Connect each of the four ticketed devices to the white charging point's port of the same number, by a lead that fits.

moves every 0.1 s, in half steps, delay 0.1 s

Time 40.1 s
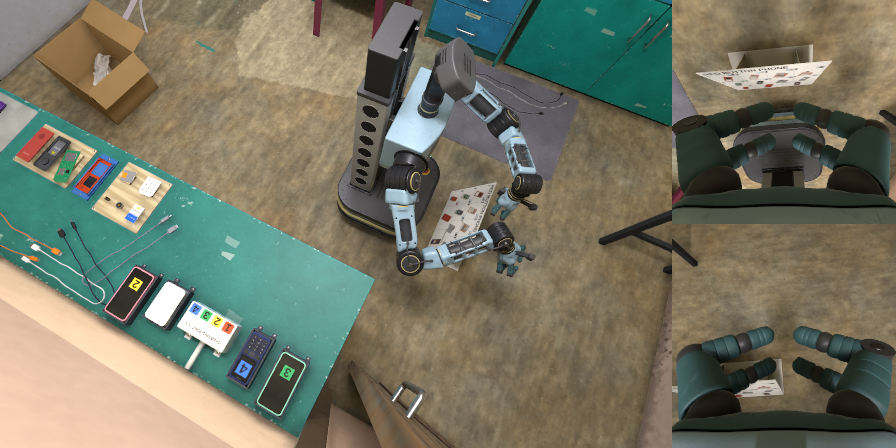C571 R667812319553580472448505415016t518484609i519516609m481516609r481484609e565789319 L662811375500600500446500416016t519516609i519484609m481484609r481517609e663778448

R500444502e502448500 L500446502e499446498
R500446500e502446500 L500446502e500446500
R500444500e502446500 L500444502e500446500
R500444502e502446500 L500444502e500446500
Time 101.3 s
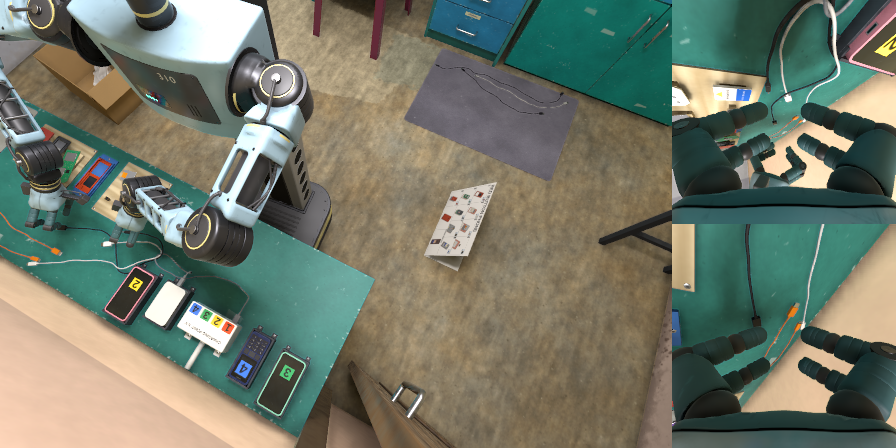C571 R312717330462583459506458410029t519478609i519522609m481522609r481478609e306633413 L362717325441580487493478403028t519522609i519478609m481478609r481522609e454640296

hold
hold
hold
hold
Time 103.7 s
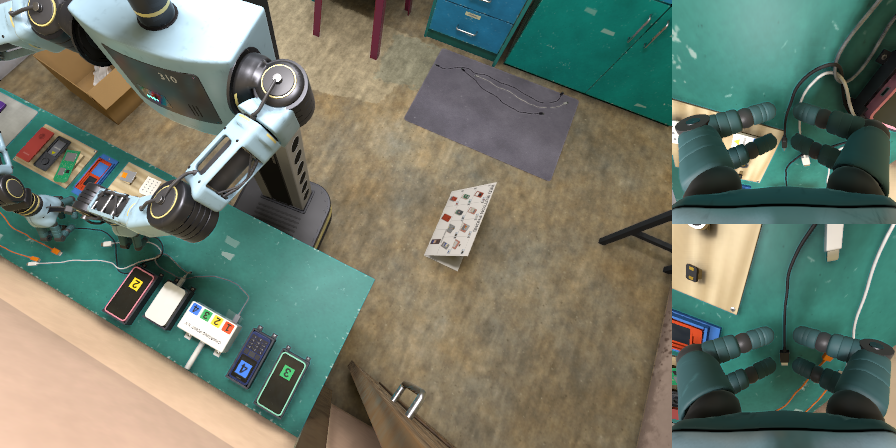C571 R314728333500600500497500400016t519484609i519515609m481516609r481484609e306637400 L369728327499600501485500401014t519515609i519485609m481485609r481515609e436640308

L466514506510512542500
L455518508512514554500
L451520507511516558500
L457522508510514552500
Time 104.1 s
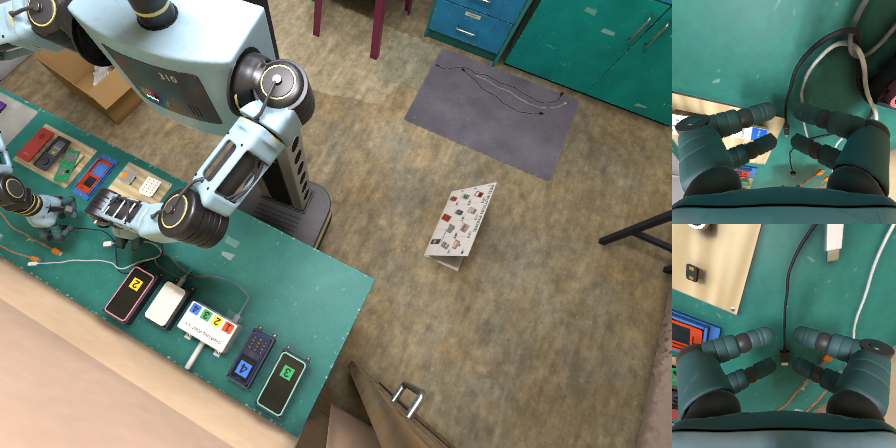C571 R314728333500600500497500400016t519484609i519515609m481516609r481484609e306637400 L363731328477597506479501402014t519515609i519485609m481485609r481515609e440642305

L466524506508512543500
L480526505
L491528502
L498524501500500508500
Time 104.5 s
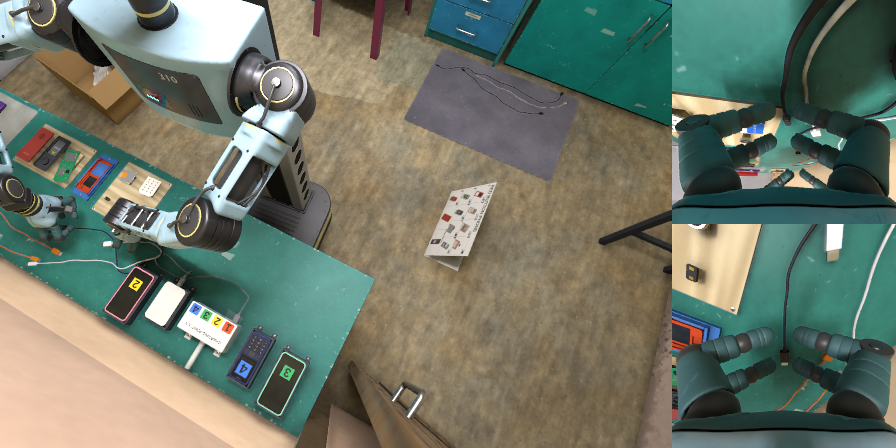C571 R314728333500600500497500400016t519484609i519515609m481516609r481484609e306637400 L356735329457590512473500404014t519515609i519485609m481485609r481515609e445648304

L500516500499500504500
L502508500
hold
hold
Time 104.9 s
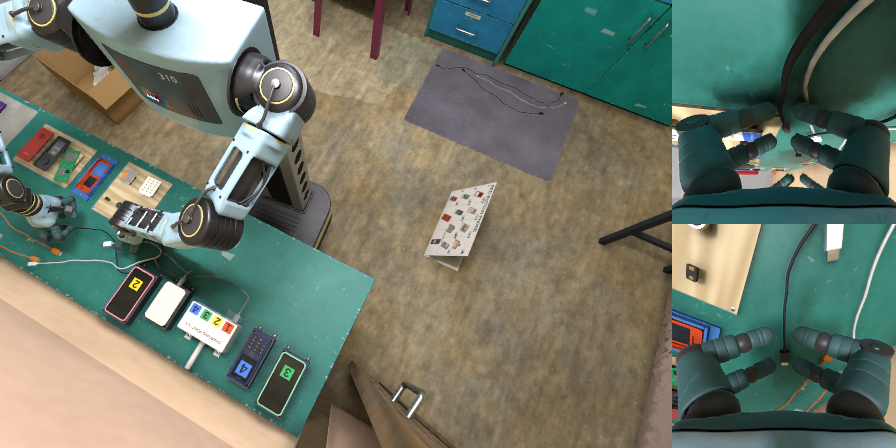C571 R314728333500600500497500400016t519484609i519515609m481516609r481484609e306637400 L356738328456589512473499404014t519515609i519485609m481485609r481515609e445651305

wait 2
Lt500495500i500505500m500505500r500495500
hold
Lt500495500r500495500
Lt500495500i500505500m500505500r500495500
L503500503t500495500i500505500m500505500r500495500
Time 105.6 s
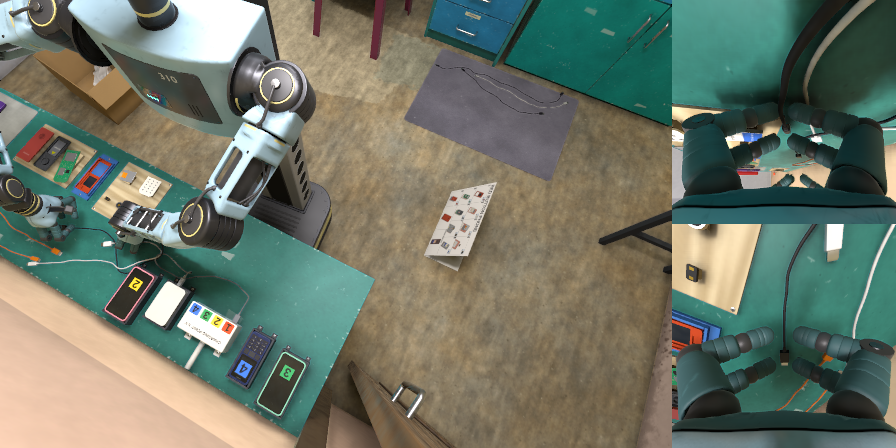C571 R314728333500600500497500400016t519484609i519515609m481516609r481484609e306637400 L356738328456589512473499404005t519511609i519490609m481489609r481511609e445651305

Lt500495500m500505500r500495500
Lt500495500i500505500m500505500r500495500
Lt500495500i500505500m500505500r500495500
Lt500500499i500501500m500505500r500494500
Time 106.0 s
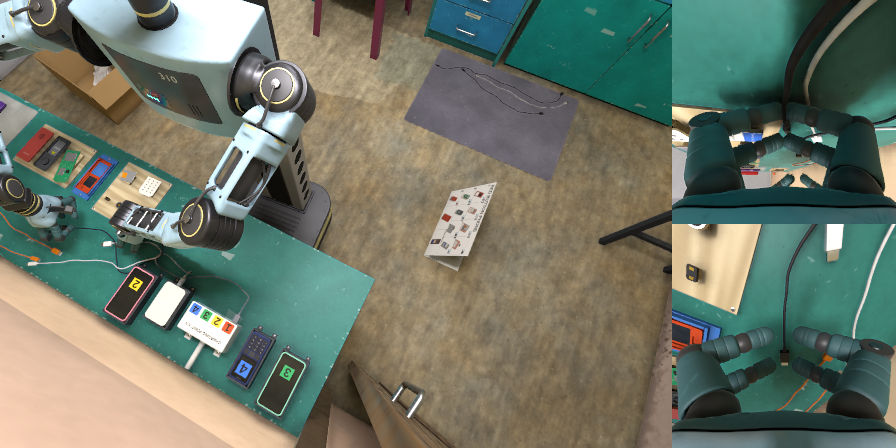C571 R314728333500600500497500400016t519484609i519515609m481516609r481484609e306637400 L356738329456589512473499404000t519506609i519493609m481493609r481506610e445651305

Lt500500499i500500499m500506499r500494499
Lt500494495i500508493m500509492r500491492
Lt500489492i500515488m500516485r500484484
Lt500486488i500520481m500520477r500480477
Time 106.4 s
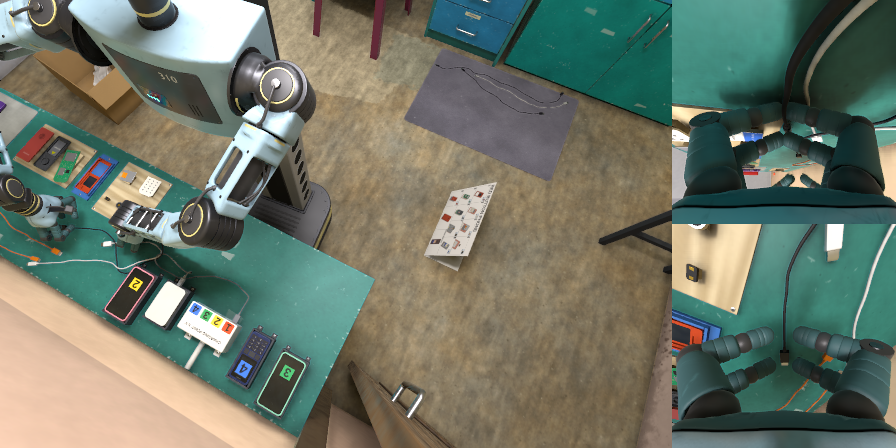C571 R314728333500600500497500400016t519484609i519515609m481516609r481484609e306637400 L356738329456589512473499404000t519506609i519493609m481494612r481505612e445651305

Lt500489490i500517485m500517482r500483481
L504496501m500517482r500483482
L506492501t500490492i500515487m500516485r500484484e499490496
L512488501500498500500t500493495i500511492m500512490r500488489
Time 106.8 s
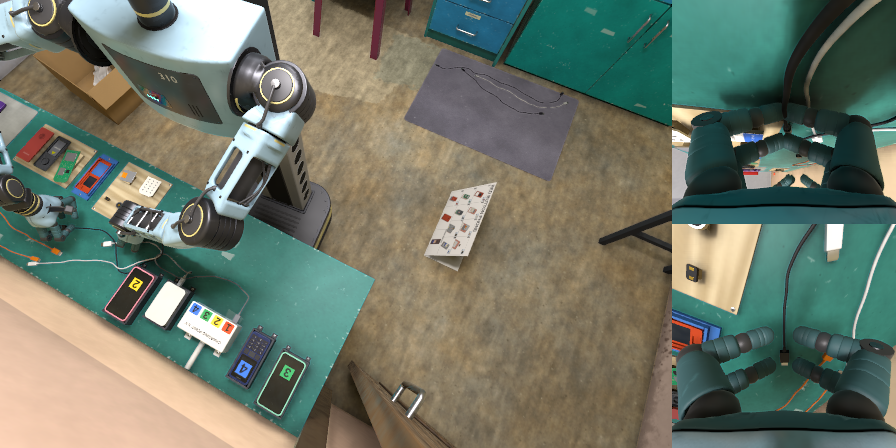C571 R314728333500600500497500400016t519484609i519515609m481516609r481484609e306637400 L356738329456589512473499404000t519504608i519494608m481495610r481504610e445651305

L522484503500494500500t500494496i500509494m500510492r500490491
L534484502500492500500
L549490504500488500500
L559496504500488500500t500493495i500510492m500511491r500488490
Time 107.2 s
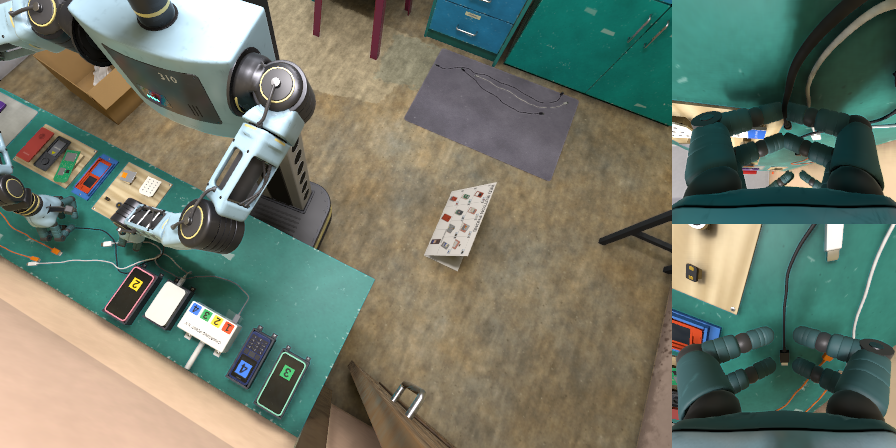C571 R314728333500600500497500400016t519484609i519515609m481516609r481484609e306637400 L359736329455589511475499403000t519505609i519494609m481495610r481505610e447648303

L563498505500486500500t500492494i500512490m500513489r500487488
L561502504500486500500t500491492i500514488m500514486r500485486
L554506507502488500500t500490491i500516486m500516484r500483484
L542510506502490500500t500489490i500517484m500517482r500482482
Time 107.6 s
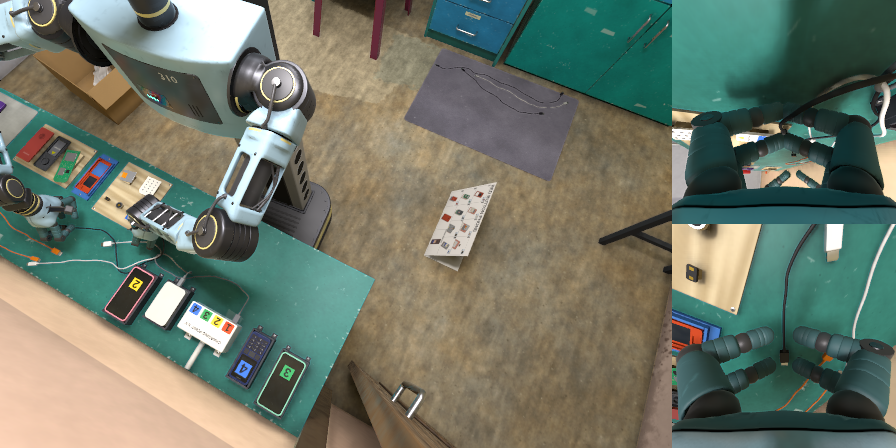C571 R314728333500600500497500400016t519484609i519515609m481516609r481484609e306637400 L368736329455589507482499402000t519504609i519494609m481495610r481505610e454648299

L526512504t500488489i500518482m500518481r500481480
L512512501500498500500
hold
Li500518483
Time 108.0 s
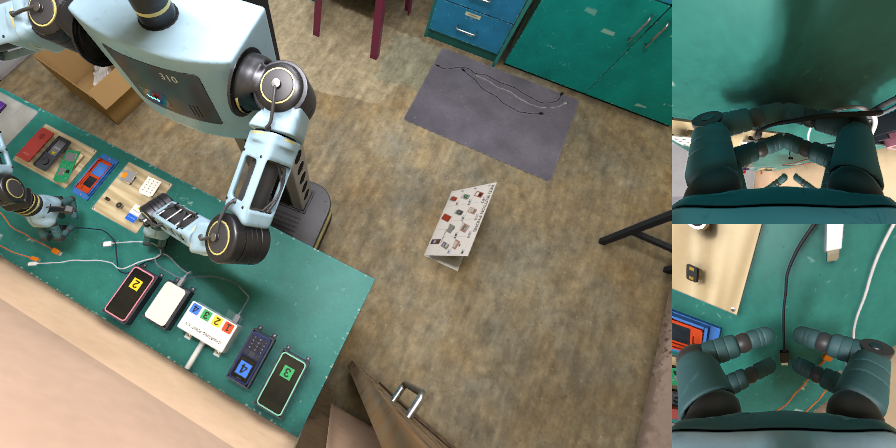C571 R314728333500600500497500400016t519484609i519515609m481516609r481484609e306637400 L373737330454589506487500401000t519504608i519495608m481495609r481505610e458650298

Lt500490492i500515487m500515486r500484485
L503498503t500493495i500511491m500512490r500488489
Lt500494497i500509494m500509493r500490492
Lt500494496i500509493
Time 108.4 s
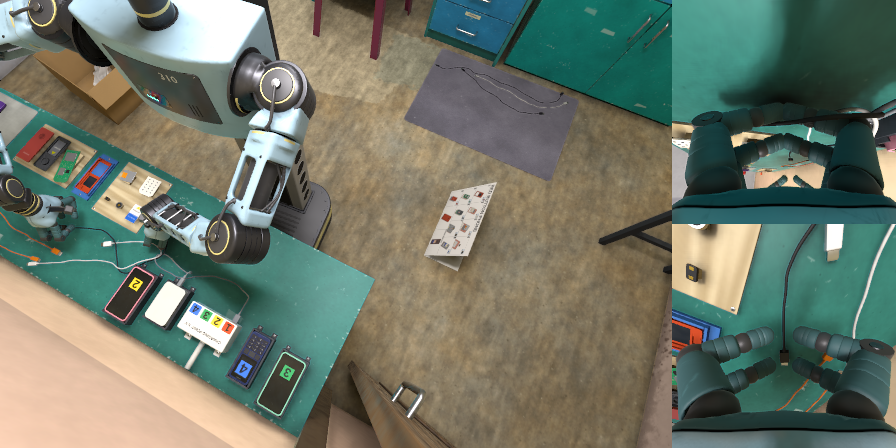C571 R314728333500600500497500400016t519484609i519515609m481516609r481484609e306637400 L373738330454589506486500401000t519504608i519494608m481495609r481505610e458651298

Lm500510492
L502500500t500496496i500507494m500507493r500493493
Lt500504499i500498498m500498497r500501497
Lt500511500i500491500m500490499r500510499
Lt500512501i500489501m500489501r500511500
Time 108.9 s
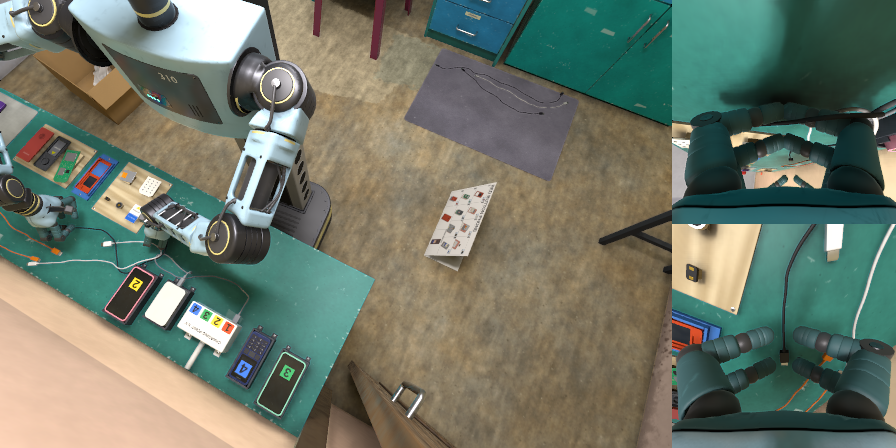C571 R314728333500600500497500400016t519484609i519515609m481516609r481484609e306637400 L373738330454589506486500401000t519507608i519493608m481493608r481506609e458651298

Lt500509501i500491501m500491501
Lt500505501i500494501
Lt500503500i500496500
Li500497500
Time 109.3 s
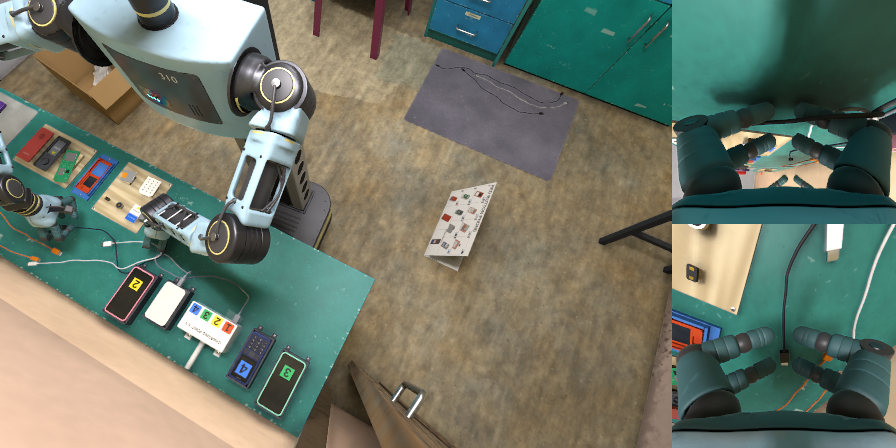C571 R314728333500600500497500400016t519484609i519515609m481516609r481484609e306637400 L373738330454589506486500401016t519517609i519484609m481484609r481516609e458651298

L503500503500504500500t500502500
L503500503500512500500i500498501
L505500505499530498500t500501501
L506500510499550498500t500500501
L507500512499566498500
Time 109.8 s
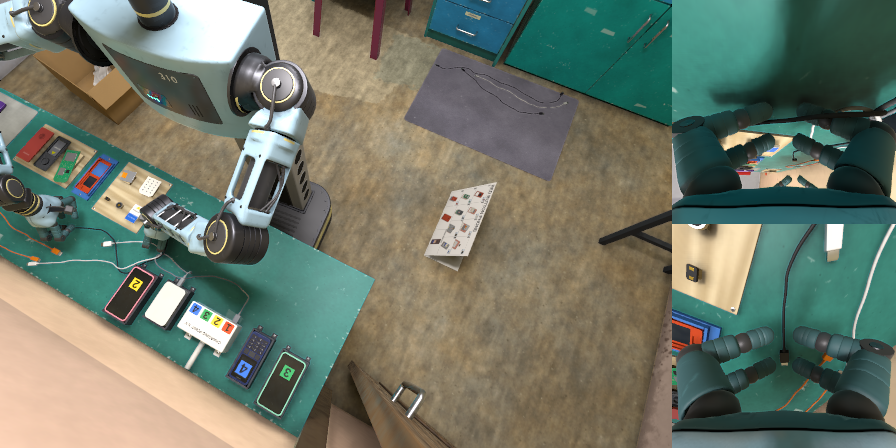C571 R314728333500600500497500400016t519484609i519515609m481516609r481484609e306637400 L373738330455589509480500402020t519518609i519482609m481483609r481517609e457649297

L507500512500576500500
L507498512498580500500t500500501
L507498512495582497500t500500501i500500501
L509496513493580494500
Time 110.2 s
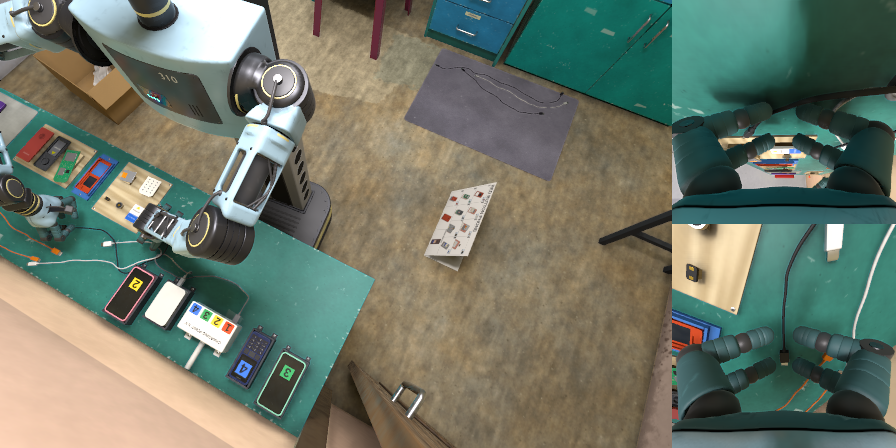C571 R314728333500600500497500400016t519484609i519515609m481516609r481484609e306637400 L374738332463590524444499417020t519518609i519482609m481483609r481517609e452642297

L509492514494576492500
L507482512488562491500t500499500i500501500
L504470509481546487500
L503460505463532481500t500499499
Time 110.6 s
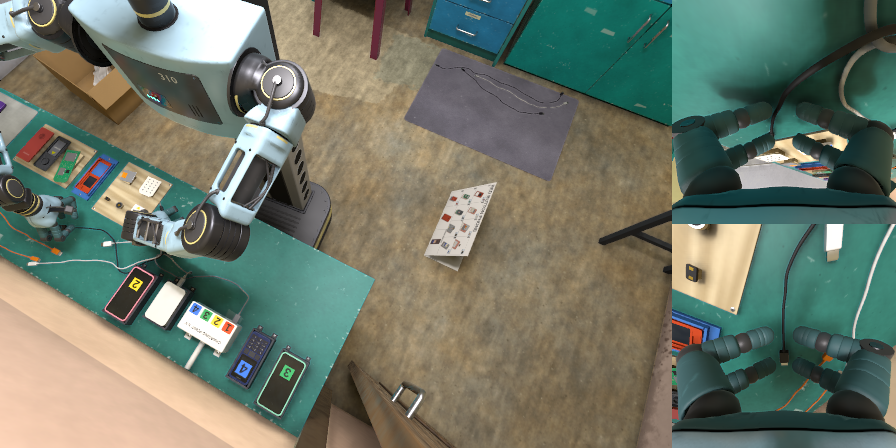C571 R314728333500600500497500400016t519484609i519515609m481516609r481484609e306637400 L376737334479592532415499447020t519518610i519482610m481483609r481517609e449644299

L503456503446522475500e430442532
L501460502446516477500e440462535
L501470502455510481500e458486531
L500482500472506489500e476504521
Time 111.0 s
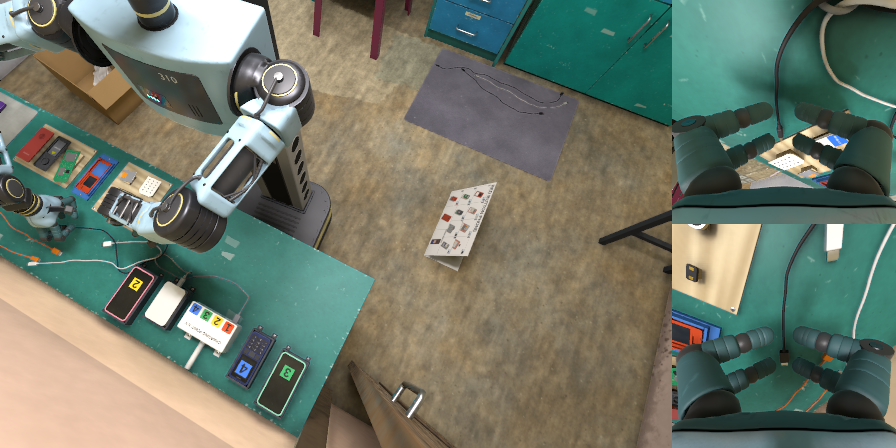C571 R314728333500600500497500400016t519484609i519515609m481516609r481484609e306637400 L376731334495599512408500462018t519517609i519482609m481483609r481517609e440636303

L502490499485502494500
hold
hold
hold
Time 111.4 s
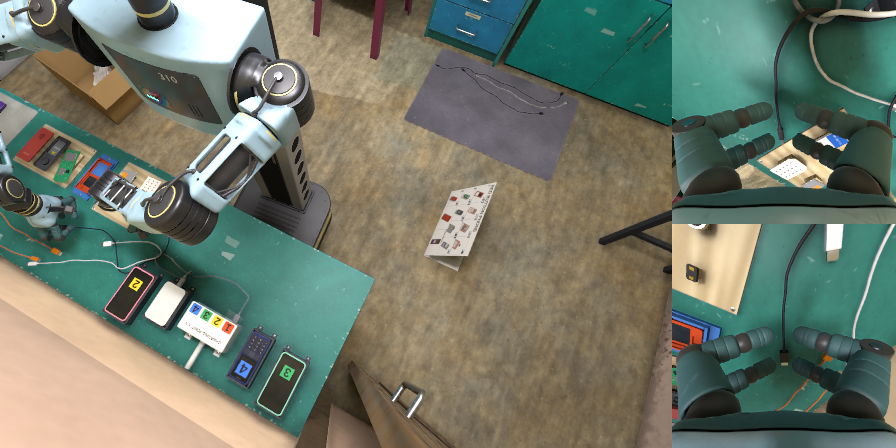C571 R314728333500600500497500400016t519484609i519515609m481516609r481484609e306637400 L376729334500600500407500464018t519517609i519482609m481483609r481517609e437636305

R500504502 L500506508500496500500t500499500i500501500m500501500
R495510503 L501516513500492500500e500526508
R487524503500498500500 L503534523500486500500e505552514
R479538503 L503550532500480500500i500501500e511574521
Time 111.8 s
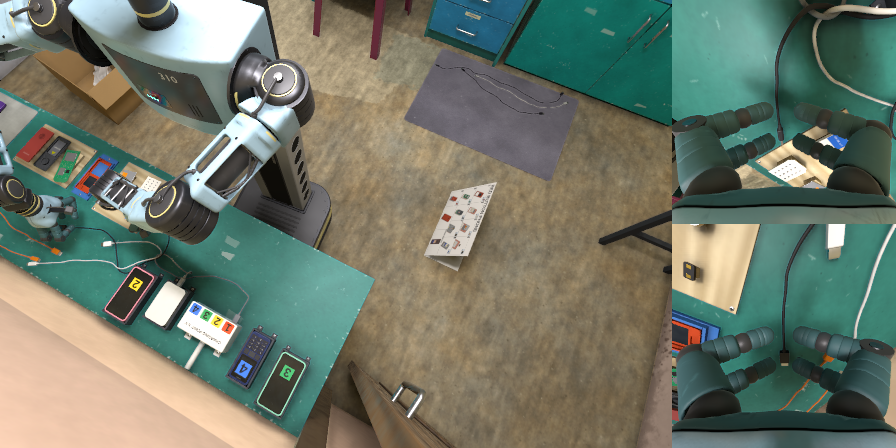C571 R313729333500600500497500400016t519484609i519515609m481516609r481484609e306637400 L376730335500600500408500461017t519516609i519483609m481484609r481517609e437638306

R477546503500496502500 L504558528500482502500e510578525
R479548501 L503558521500486502500e510570527
R489546502 L503544511e509550521
R495540503 L505530505
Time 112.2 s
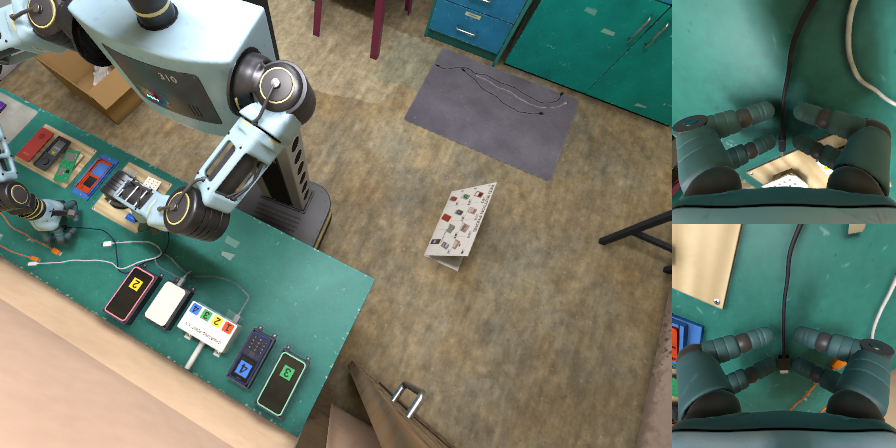C571 R309737333500600500499500400016t519484609i519516609m481516609r481484609e306640398 L376739339500600500412500453016t519516609i519484609m481484609r481517609e438649310

R500530502
R501518502 L504510501500500500500
R502510500500500500500 Lt500501501m500499501r500500501
hold
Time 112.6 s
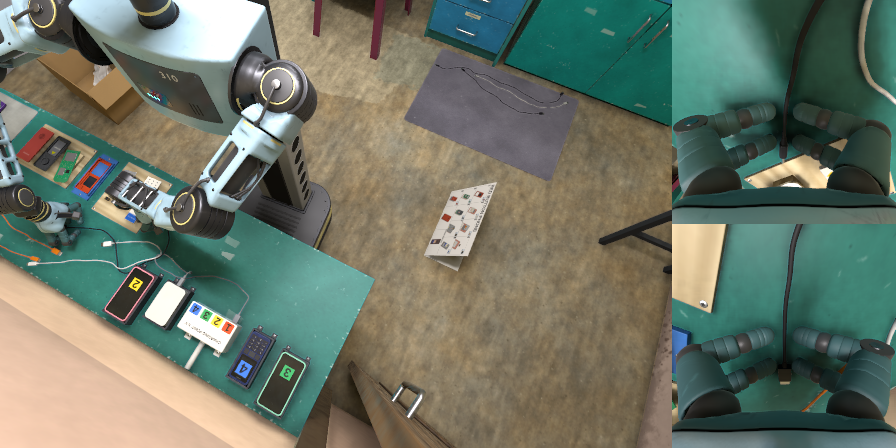C571 R309741333499600500499500400015t519484608i519515608m481516609r481484608e307642396 L376741339499600499412499452014t519515608i519485608m481485608r481516608e439652311

Ri500501501
Rm500500501 Li500498502m500498502
Lt500501502r500500502
Rt500500502r500499502
Rt500504501i500496501m500496501r500504501 Lt500496501i500504501m500504501r500496501
hold
Rt500504501m500496501r500504501 Lt500496501r500496501
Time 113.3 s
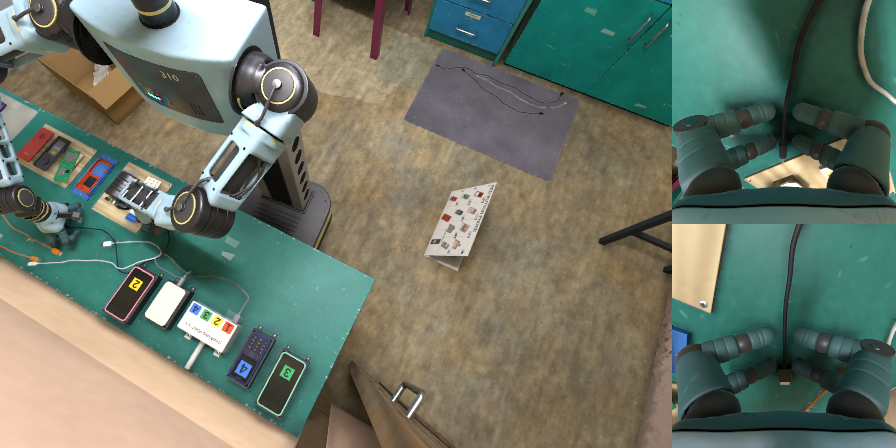C571 R309741333500600500499500400014t519485608i519515608m481515608r481485608e307642396 L376741339499600500412499452014t519515608i519485608m481485608r481515608e439653311

Rt500504501i500496501m500496501r500504501 Lt500496501i500504501m500504501r500496501
Rt500504501i500496501m500496501r500504501 Lt500496501i500504501m500504501r500496501
Rt500504501i500496501m500496501r500504501 Lt500496501i500504501m500499501r500501501
Rt500504501i500496501m500496501r500504501 Lt500496501i500504501
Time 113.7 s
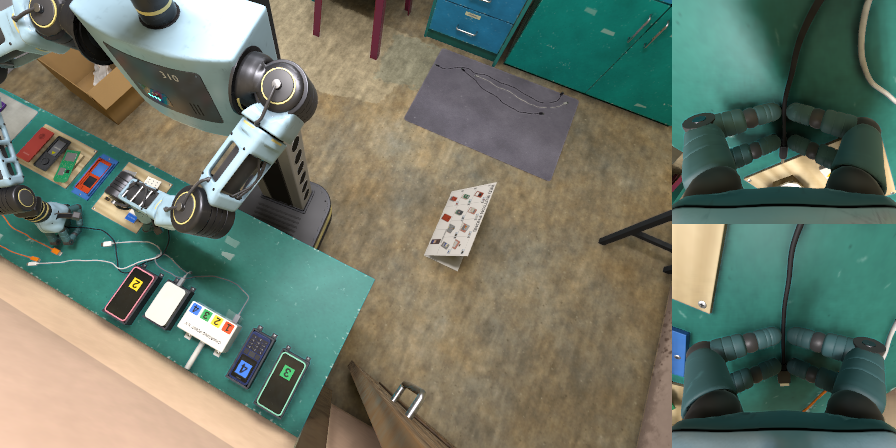C571 R309741333500600500499500400003t519491608i519510608m481510608r481490608e307642396 L376741340500600500412499452002t519509608i519490608m481489608r481511608e439653311

Rt500504501i500496501m500496501r500504501 Lt500498501i500504501
Rt500504501i500496501m500501501r500499501 Lt500496497i500506496m500507496r500493496
Rt500504501i500496501 Lt500492493i500513489m500514490r500486490
Rt500505500 Lt500488489i500518483m500519484r500481484
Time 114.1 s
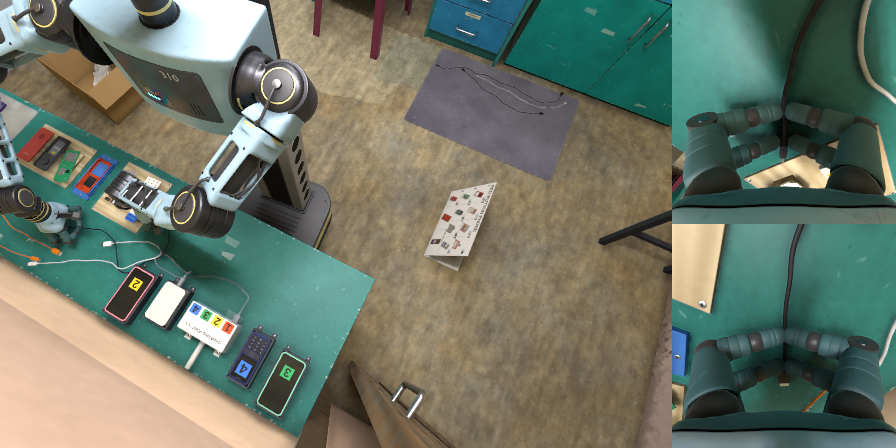C571 R309741333500600500499500400000t519495609i519507609m481507609r481493609e307642396 L376741340500600499412499452000t519508609i519491609m481489608r481512608e439652311

Ri500495500
Rt500502498i500496498m500497498r500503498 Lt500489491i500517485m500516486r500484486
Rt500503497i500495496m500495497r500505497 Lt500491493i500515487
R500506500i500494496m500494497r500506497 L502500500
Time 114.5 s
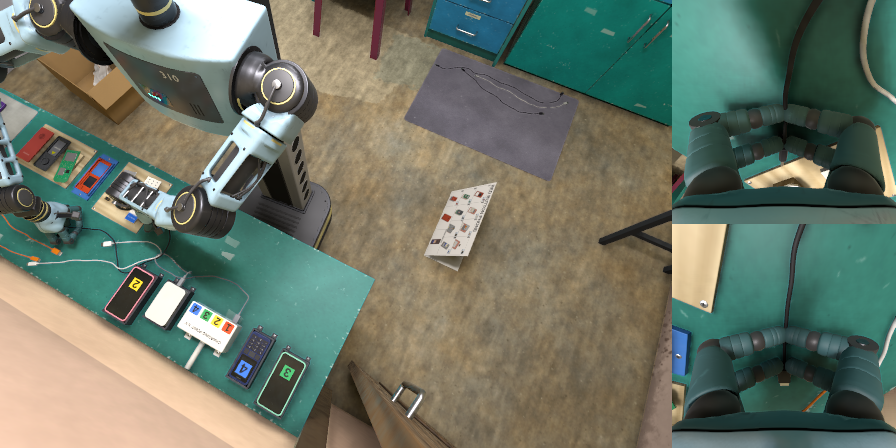C571 R309741333500600500499500400000t519496609i519507609m481509609r481492609e307642396 L376742339500600500412500452000t519505606i519494606m481492606r481508606e439653311

R501500502t500503499i500496498m500497498r500503498 L502496500
R501496502 L502492500
R502494500 L500490500
R502492500 L501488502r500485487
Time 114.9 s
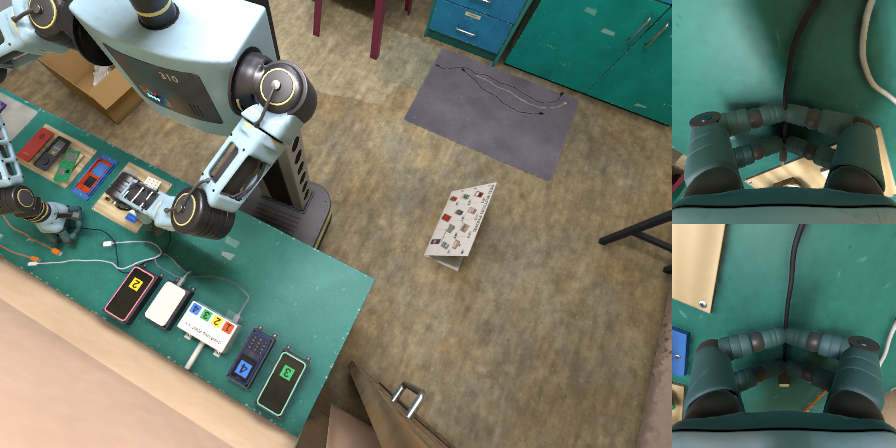C571 R309741333500600500499500400000t519495609i519507608m481507608r481493608e307642396 L377741339500600500412500452000t519505606i519495606m481492606r481508606e439653311

R502490500 L501490502
R502484500 L502486500m500515488
R501478502i500495497 L502480500
R501474502 L502476500t500491494i500513489m500514489r500486489
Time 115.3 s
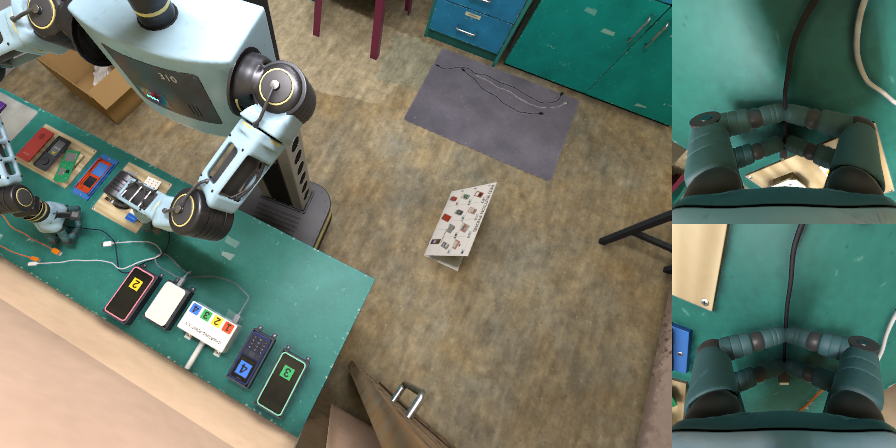C571 R309740333500600500499500400000t519495609i519508609m481507608r481493608e307641397 L376740339500600500412500452000t519505606i519495606m481493606r481508606e439652310

R503472503 L504472501t500494497i500510493m500511493r500489493
R504474501 L504476501t500496499i500506496m500507496r500493496
hold
L502492500i500507495
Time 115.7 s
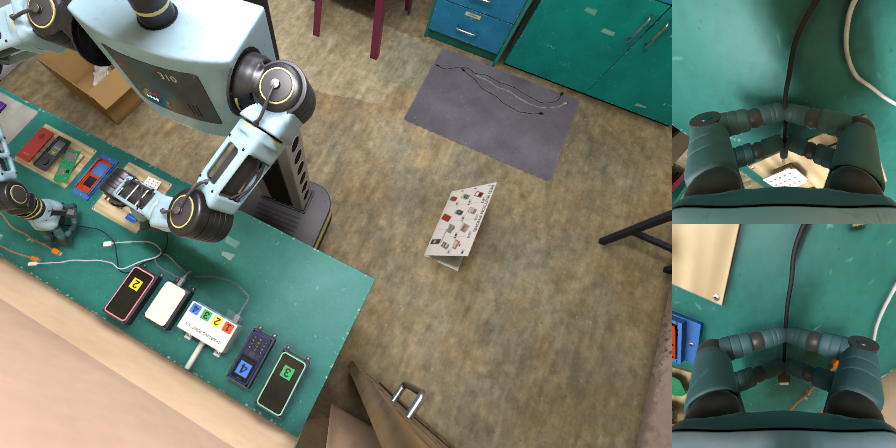C571 R309736333500600500499500400000t519495609i519507609m481507608r481493608e306640398 L376735339500600500412500452000t519506607i519494607m481492607r481509608e440650309

Lr500491494
hold
hold
L503492503t500496498i500506496m500506496r500493496
L503486503t500497499i500505497m500505497r500494497
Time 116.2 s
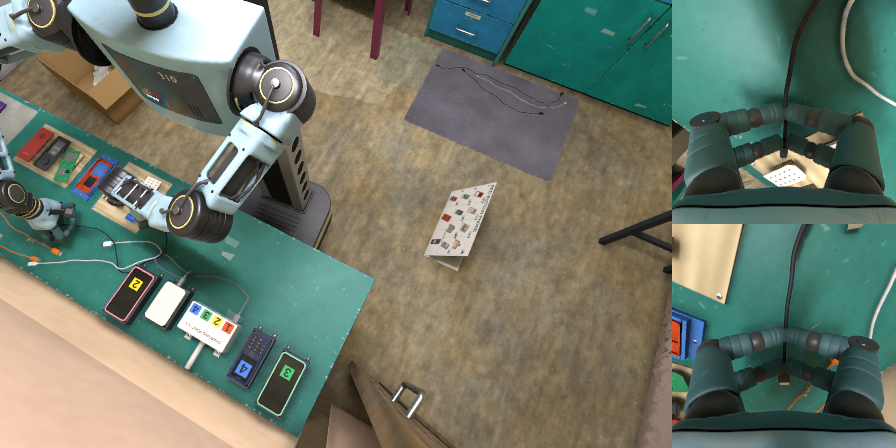C571 R309735333500600500499500400000t519495609i519508609m481507608r481493608e306639399 L376735339500600500412500452000t519506608i519494608m481492608r481509608e440649309

L502486500t500498499i500504498m500504498r500495497
Lr500495497
Li500503498m500504498r500496497
Lt500498499r500496498
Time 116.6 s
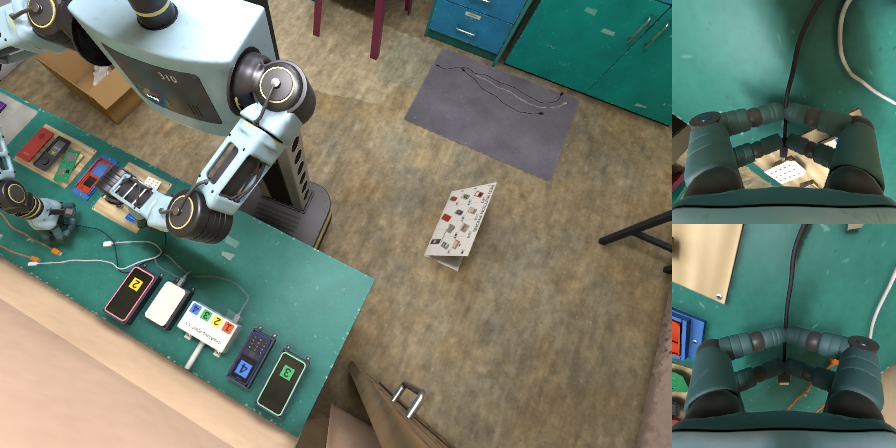C571 R309735333500600500499500400000t519495609i519508609m481507608r481493608e306639399 L376733339500600500412500452000t519506608i519493608m481491609r481510609e440648308

R502498500 Lm500503498
Lr500496498
hold
Li500503499
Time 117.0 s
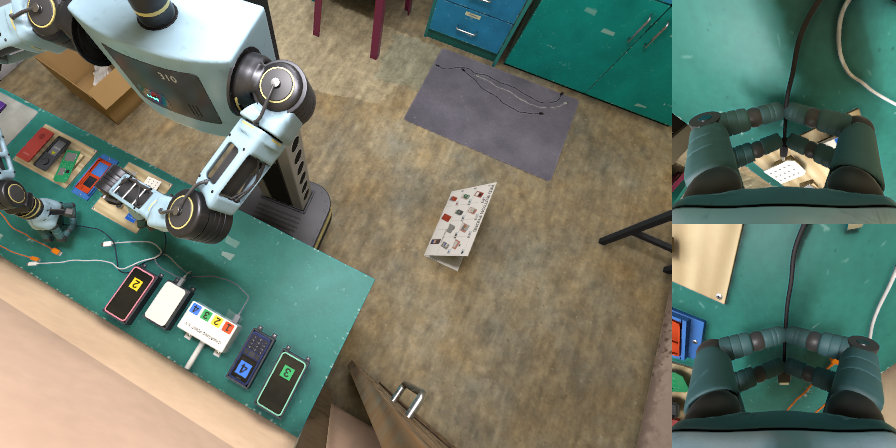C571 R309735333500600500499500400000t519495609i519508609m481507608r481493608e306639399 L376733339500600500412500452000t519506609i519493608m481491609r481510609e440648308

R504496501 L506498499500498502500
R507494498498500501500 L513498497499496504500m500503498
R516484494495500505500 L529496484496486509500t500498499
R528470486489500510500 L551494469494474517500
R542458479485498513500 L572492456492462525500
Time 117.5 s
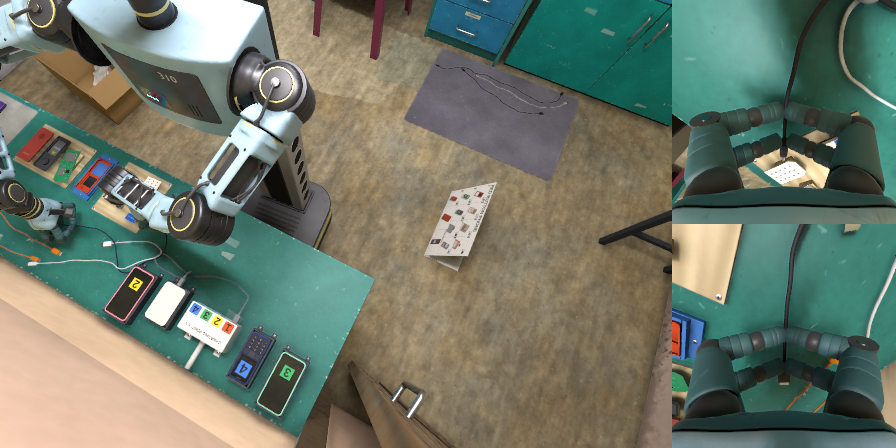C571 R310734333499600499499499400000t519495609i519508609m481507608r481493608e306639399 L378733338498600499413498450000t519506609i519493609m481491609r481510609e442648306

R556450474480496516500 L591490448490454533500
R569448469475492517500 L598490444493450537500i500503498m500504498
R587452465471488516500e498492500 L601490442494448540500t500497498i500504497m500505497r500495497
R602456461468484515500 L601490442498446541500i500505497
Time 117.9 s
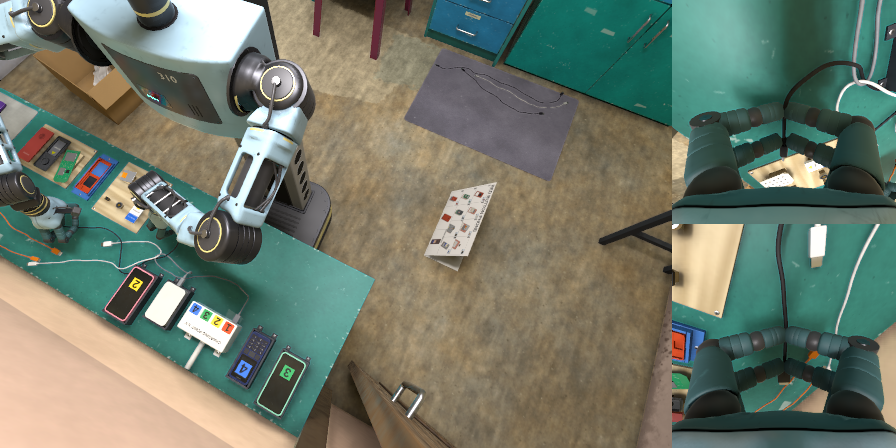C571 R317727329491599489501489401000t519495609i519508609m481507608r481493608e306637401 L390731330483598491429481432000t519507609i519493609m481491609r481510609e458646296

R615460458464478514500 L601490442500446541500t500496497i500505496m500506496r500494496
R625466460464476514500 L601492442504446536500i500506496r500493496
R630472466469472511500 L601494440506444528500m500507496
R634480473474470506500 L599496440507438520500t500496497
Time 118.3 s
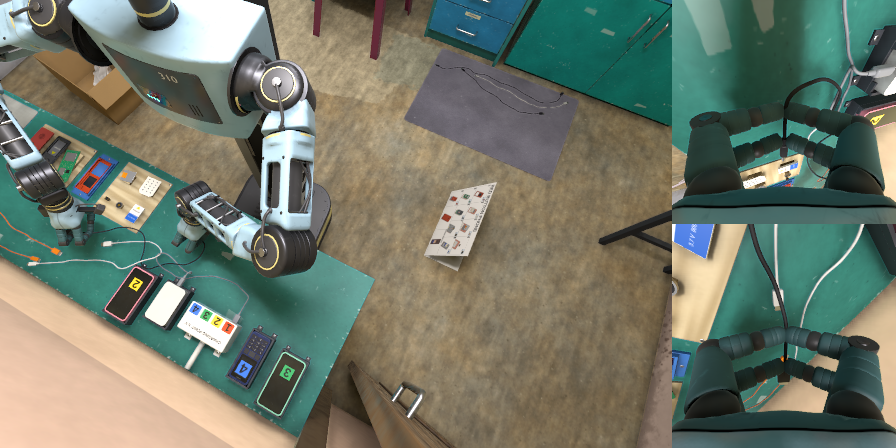C571 R334720322485594469514471405000t519495609i519508609m481507608r481493608e306638399 L406730320465592483458468415000t519506609i519493609m481491609r481509609e484647292

R637488486483466502500e515534446 L599496440510434511500e616488522
R639496495488462499500e518534443 L599498440513432507500e601484526
R640500501490460498500e523536440 L597498439514432503500m500505496r500494496
R640504501495460497500e530540435 L595498439512432503500m500506496
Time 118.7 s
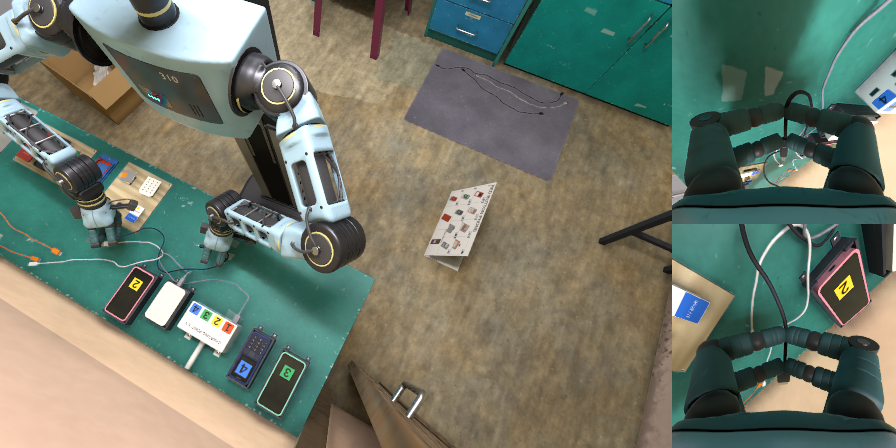C571 R356718318489589456531461413000t519495609i519508609m481507608r481493608e308644391 L422729310464590475494471404000t519506609i519493609m481492609r481509609e504646295

R640506499497460497500e538542427 L595498439509430504500t500497498i500504497m500504497r500496497
R638510490502460499500e547540415 L595498439509430504500t500498499i500503498m500503498r500497498
R634514483508458502500e559534403 L591500438509430506500
R630516474514456503500 L588500435513432505500
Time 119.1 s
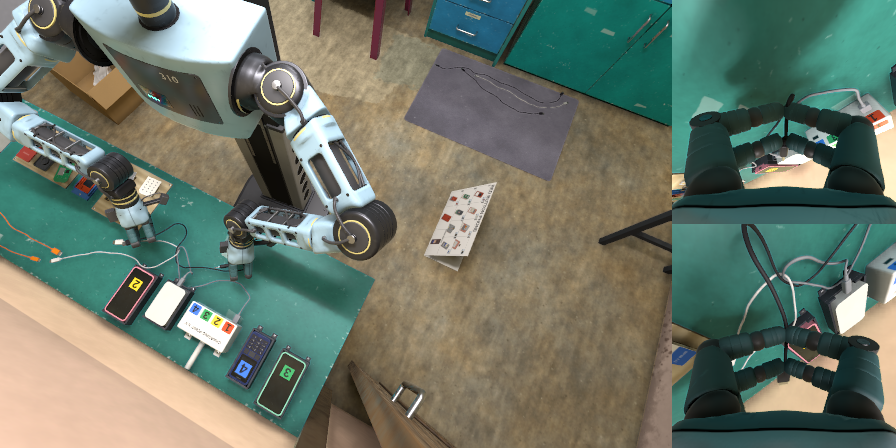C571 R379719317500588453549459423000t519495609i519508609m481507608r481493608e314651379 L437729300473591469532478408000t519506609i519493609m481491609r481510609e518643301

R627516467517456506500 L582502432522434503500
R623518460521456507500 L578504426529436501500
R613520449524458510500 L572504423533438500500
R602524434532460514500 L566506423533440500500
